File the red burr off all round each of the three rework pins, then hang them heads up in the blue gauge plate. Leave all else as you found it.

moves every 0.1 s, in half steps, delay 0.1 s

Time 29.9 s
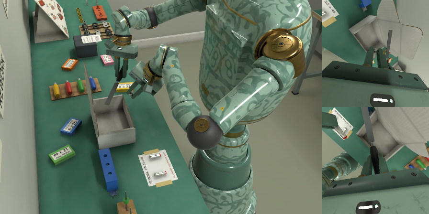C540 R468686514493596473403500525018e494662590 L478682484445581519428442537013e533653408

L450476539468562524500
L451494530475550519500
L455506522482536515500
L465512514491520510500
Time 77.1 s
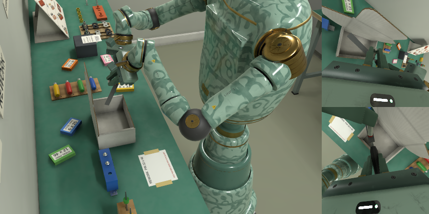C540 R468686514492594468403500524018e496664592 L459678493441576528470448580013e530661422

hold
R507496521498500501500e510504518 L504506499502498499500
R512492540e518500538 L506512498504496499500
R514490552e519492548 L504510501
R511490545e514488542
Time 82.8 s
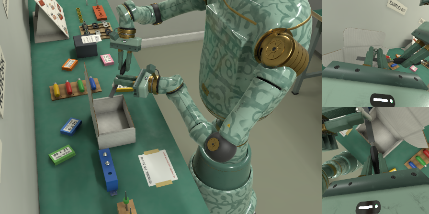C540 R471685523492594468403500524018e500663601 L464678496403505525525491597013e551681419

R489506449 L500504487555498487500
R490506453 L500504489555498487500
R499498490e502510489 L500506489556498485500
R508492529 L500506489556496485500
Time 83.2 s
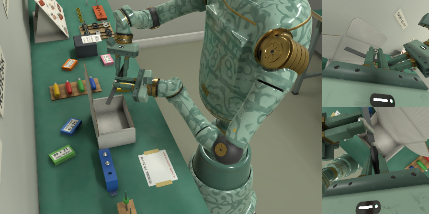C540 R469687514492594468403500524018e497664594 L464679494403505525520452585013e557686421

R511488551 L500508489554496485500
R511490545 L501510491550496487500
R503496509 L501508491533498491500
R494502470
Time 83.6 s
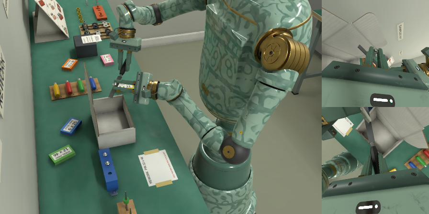C540 R471685523492594468403500524018e500663601 L464681492403505525512422561013e564690425

R489506449 L499500498
R489506451 L500498500500500500500
R494502470 L507484495506500498500
L515472488515500495500
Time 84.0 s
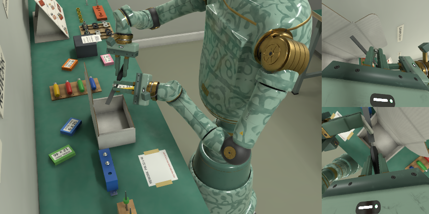C540 R468686514492594468403500524018e497664593 L464680491403505525511420559013e565691425

L533480480531498491500
L548498475545498491500
L557508474553496488500
L558512473553496488500
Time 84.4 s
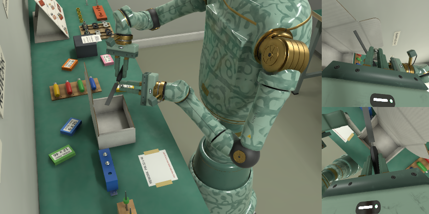C540 R468686514492594467403500524018e497665592 L471678487403505525505407537013e572692424

L550510478545496489500
L539510484535498492500
L523506492520498495500
hold
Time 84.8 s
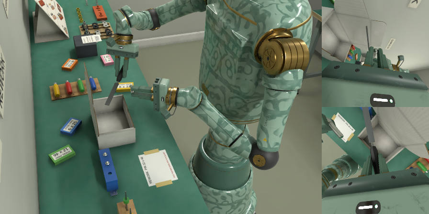C540 R468686514492594467403500524018e497665592 L481680482403505525496400508013e587695425

hold
hold
L495512479481498500500
L488528453460494499500
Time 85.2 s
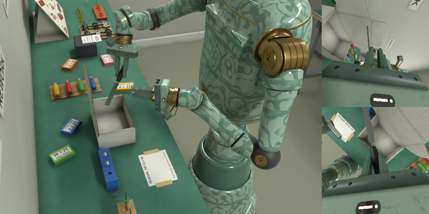C540 R468686514492594467403500524018e497665592 L481681482403506525496400508013e589695425

L482544430441494495500
L477550417430494493500
L477554409423496491500
L476558407418498488500
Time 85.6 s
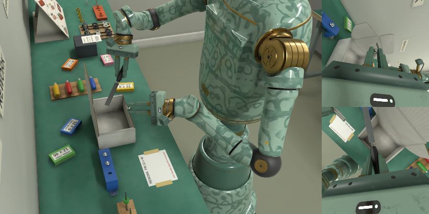C540 R468686514492594467403500524018e497665592 L477690467403518515492414550013e585690413

L476558407419500486500
L475556405420504483500
L478556406421508479500
L479558408424508478500
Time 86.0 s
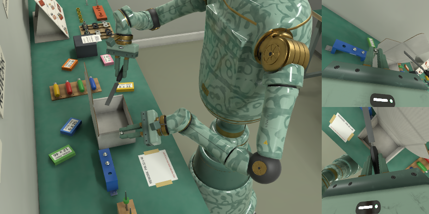C540 R468686514492594467403500524018e497665592 L471702447405532501487458590013e579680400

L475560422440508481500
L472562438457506485500
L474554461478504491500
L479542482
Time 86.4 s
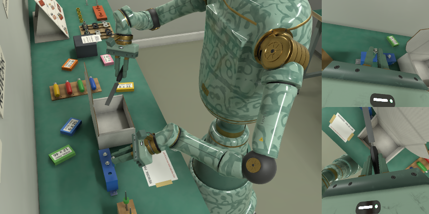C540 R468686514492594467403500524018e497665592 L466715431410542491489498599013e572673395

L490524495500500500500
L497508499
hold
hold
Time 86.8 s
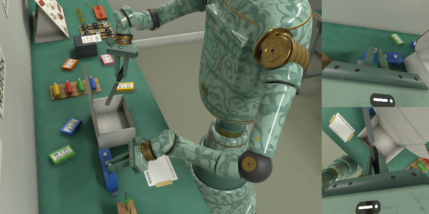C540 R468686514492594467403500524018e497665592 L463719430410543491489499599013e570674397

hold
L498498501
L498500501499500503500
L496504501
L496506501
L498508501
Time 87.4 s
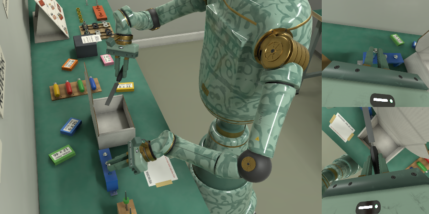C540 R468686514492594467403500524018e497665592 L463720430410542490489499599013e570675397

L500510500
L502512499
L501510502
L501508502
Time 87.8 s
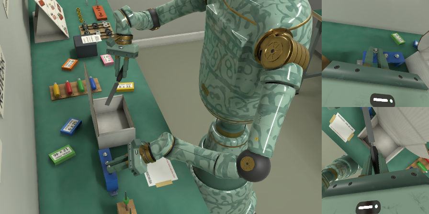C540 R468686514492594467403500524018e497665592 L462722430410542490489499599013e570676398

L500508500
L500510500
L501510502
L501510502
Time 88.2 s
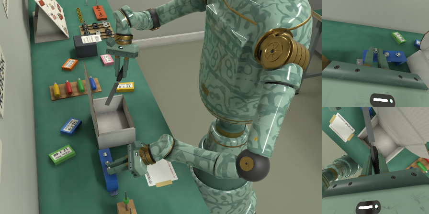C540 R468686514492594467403500524018e497665592 L462724430410542490489499599013e569677399

L500508500500500500510
L500506500
hold
hold
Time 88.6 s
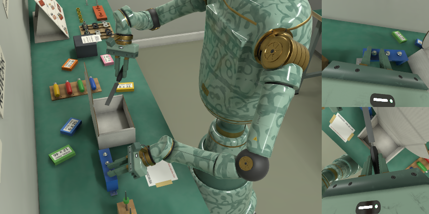C540 R468686514492594467403500524018e497665592 L462726430410542490489499599023e569677400

hold
L502498499
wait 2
R506500513 L510486503
R513500525 L520470504
R520498533 L531458504502498493500
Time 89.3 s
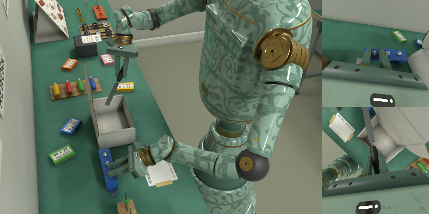C540 R469687514492594467403500524018e497665593 L463725430410542491489499599023e570677400

R524498538499502498500 L540456505503496484503
R524500545500512494500e522496545 L549462508507492470500
R525502553500524489500e526492550 L556470510508490457500
R525504559502546480500 L562476514508488451500
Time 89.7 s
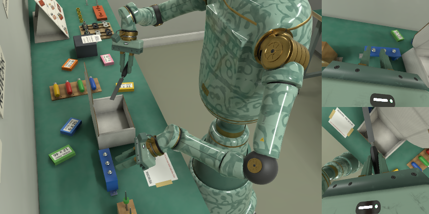C540 R473686522492594467404502528018e501664602 L471717431415552489485498599026e573672394

R525506565503566471500 L565480517508488449503e475476490
R522508571503578467500 L566482519509488448500
R519510572503580467500 L563482518508490451500
R513512574505580471500 L554484515507492459500
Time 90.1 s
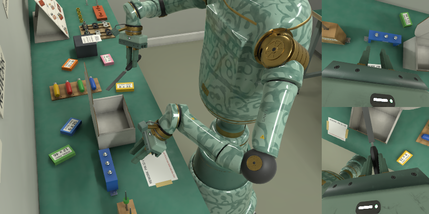C540 R478688536496596471426516565018e507658615 L484712434440579487476498597029e569667391

R509512573507582470500 L542488511505494471500
R504514573509582471500 L521494505502496482500
R500518572510582473500 L507498502
R496520573510582475500
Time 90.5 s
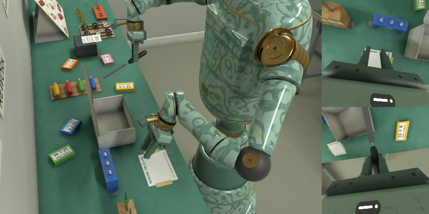C540 R481691551501597477480523595018e514648626 L493710437458590488472500596029e565665391

R494520574510582475500
R490520574511582477500
R486520570514582478500
R486520570514584480500
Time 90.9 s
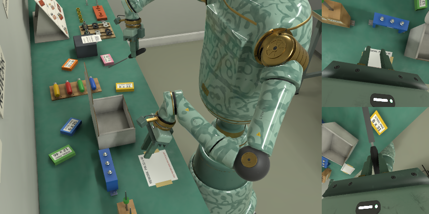C540 R479695566506598482541514590018e520638633 L493710437459591488472500596029e565665391

R488520570515582482500
R488520570517582481500
R488522570517582481500
R486522570518584485500
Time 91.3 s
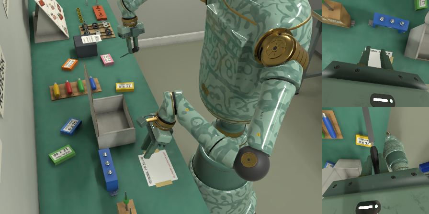C540 R476699581511599488586497550018e523633636 L493710437459591488472500596029e565665391

R486520570521584486500
R488520570521582486500
R488520570521582488500
R488520570524582490500
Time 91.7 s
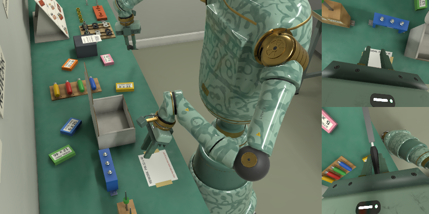C540 R474704596516599493598484490018e524632636 L493710437459591488472500596029e565665391

R488520568525582491500
R488518563523576492500
R489518561521570495500
R491516554521562495500
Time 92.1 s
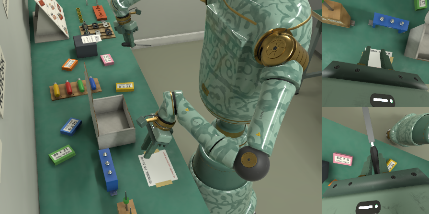C540 R471708610521598499574484435018e523633636 L493710437459591488472500596029e565665391

R492514549520556497500
R493510541516548499500
R494508536515542499500
R495508529512536498500
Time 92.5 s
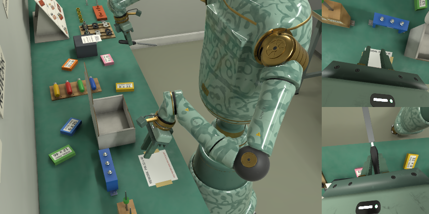C540 R469711620524597503541493409018e522635635 L493710437459591488472500596029e565665391

R497506522510528499500
R498504513506516500500
R499500504
hold
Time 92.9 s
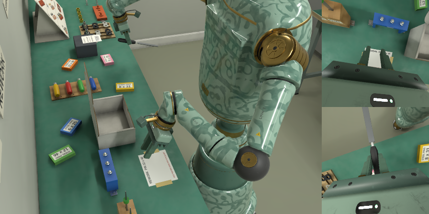C540 R468713625526597505521500402018e521636634 L493710437459591488472500596029e565665391

hold
hold
B500498506
B499494516
B497488528
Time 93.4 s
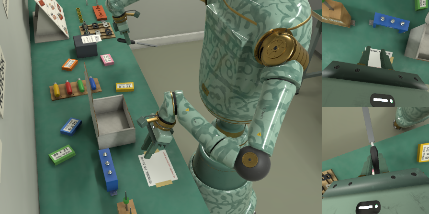C540 R467713624525597506522500402018e520636634 L494710436460591488470500596029e565665391

B496484539
B496480549
B496476558
B496473567
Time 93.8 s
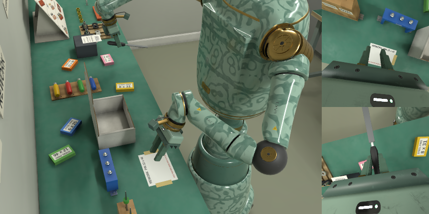C540 R453713617524597509534500406018e507636633 L503710433461591483459500591029e577665396

B495471573
B495469578
B495467580
B495467581
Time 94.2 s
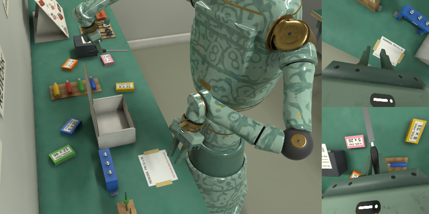C540 R431713599522597514553500415018e481636627 L519710430466591475440500580029e599665410

B495467580
B495468578
B495470574
B496473567
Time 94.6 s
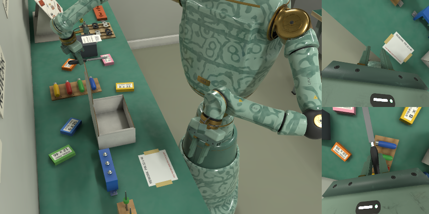C540 R412713575518597518571500430018e454636613 L537710431473591468423500564029e620665430

B496476561
B496479552
B497483541
B498488530
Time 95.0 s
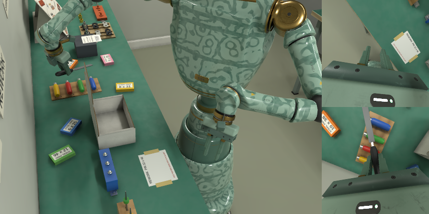C540 R403713555515597521582500443018e437636599 L550710434479591464414500550029e632665448

B498493519
hold
hold
hold
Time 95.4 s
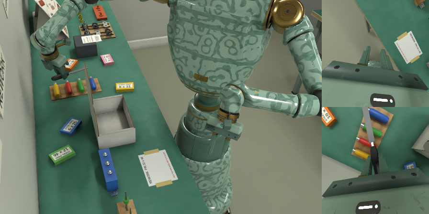C540 R401713549514597522585500447018e431636593 L553710435480591463411500546029e636665455

hold
R499500498500502500500
R502504489498512501500
R506510475499524503500
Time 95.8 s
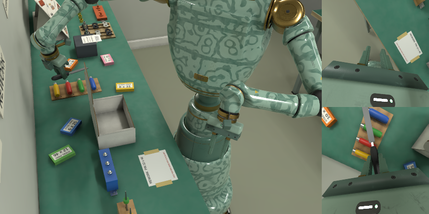C540 R401713549514597522584500446018e431636593 L553710435480591463411500546029e636665455

R508518463499536503500
R508522455497544503500
R509526452495548504500
R509526452495546504500
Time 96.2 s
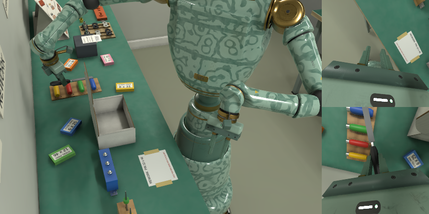C540 R402717541518597516566500425018e431641589 L553710435480591463411500546029e636665455

R510528456497532503500
R511530458499518503500
R512532462
R512532466
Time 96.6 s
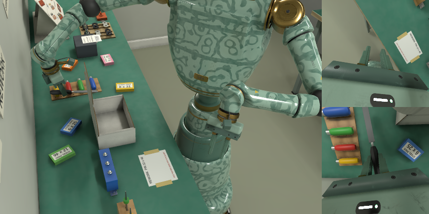C540 R404724531518598510549500413018e432647583 L553710435480591463411500546029e636665455

R513528476
R510524486
R504528492
R499534496
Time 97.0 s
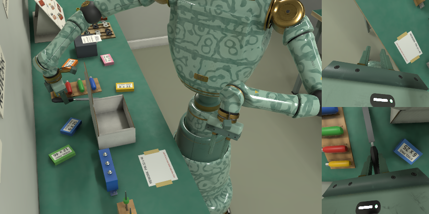C540 R406730527518598510549500413018e433651578 L553710435480591463411500546029e636665455

R495534498
R494532496
R494532496
R495532498
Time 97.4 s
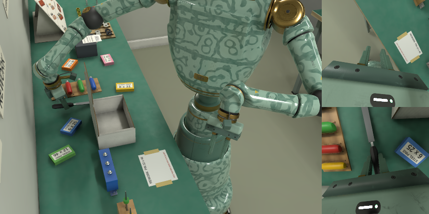C540 R405737526519598511549500413018e435656574 L553710435480591463411500546029e636665455

R497526499
R497518499
R500510500
R500506500500500500515
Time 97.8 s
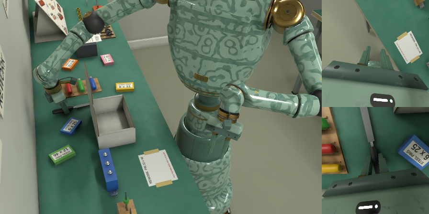C540 R404742526519598511549500413018e436659570 L553710435480591463411500546029e636665455

hold
R500500500499500503500
R500498500
hold
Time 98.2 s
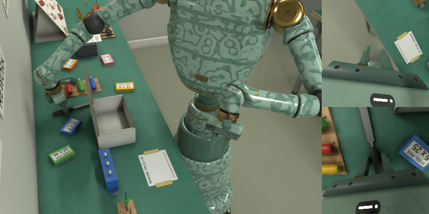C540 R405743525519598511549500413033e437659570 L553710435480591463411500546029e636665455

hold
R500472500
R499442504
R501414515
R504406528
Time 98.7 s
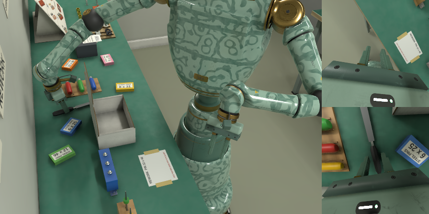C540 R404737526518598510549500413033e435656573 L553710435480591463411500546029e636665455

R504406547498500507500
R505416564495500515500
R505422576491498524500
R506426583489498529500
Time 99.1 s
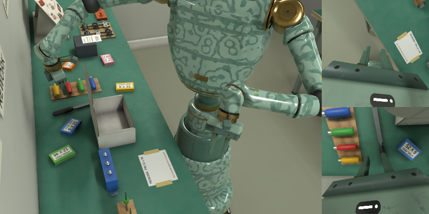C540 R405718535512599509549502413033e432641590 L553710435480591463411500547029e636665455

R505430581489498529500
R505434575491498529500
R505444562491498524500e538388542
R504458547493498517500
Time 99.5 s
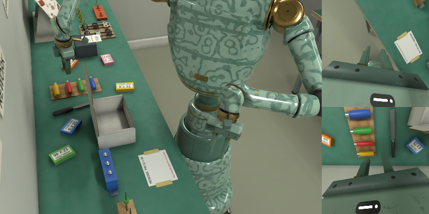C540 R406704551490599502550507413033e436611606 L553710435480591463411500546029e636665455

R501478527
R500492511499500503500
hold
hold
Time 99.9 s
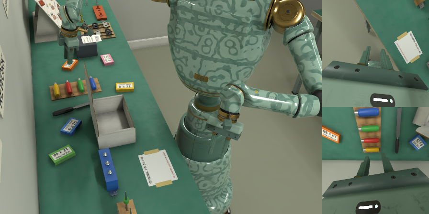C540 R407698557482598498550508414033e441600610 L553710435480591463411500546029e636665455

hold
hold
hold
hold
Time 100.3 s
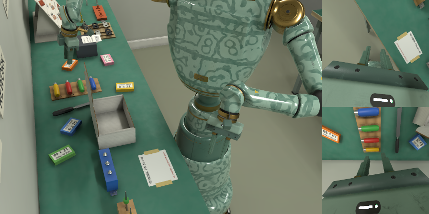C540 R407698557482598498550508414033e441600610 L553710435480591463411500546029e636665455

hold
hold
hold
hold
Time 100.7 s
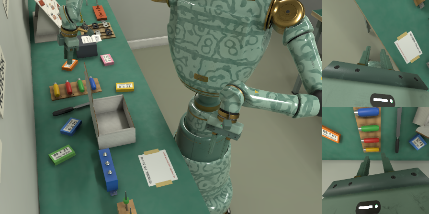C540 R407698557482598499550508414033e441600610 L553710435480591463411500546029e636665455

done
